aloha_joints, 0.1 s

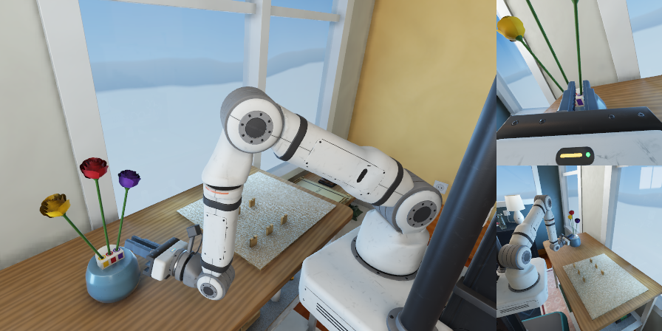R joints -63 57 119 30 -94 14, 436 492 135, 83 54 13, 55 -79 -28, 12. Torso joints 492. Camera -157 617 616, 71 -56 -43, -60 -80 4
[-1.098, 0.991, 2.085, 0.521, -1.642, 0.252, 0.11, 0.492]

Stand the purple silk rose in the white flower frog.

[-1.140, 0.888, 2.208, 0.568, -1.556, 0.267, 0.47, 0.492]
